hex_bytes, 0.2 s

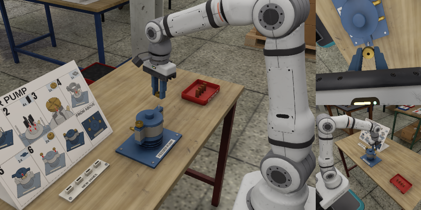R 6 542 907, 0 100 0, -70 0 72, 24. Camera 725, 0 55 84, 100 0 0

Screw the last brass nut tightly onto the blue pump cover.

8018008BD800800800FFF
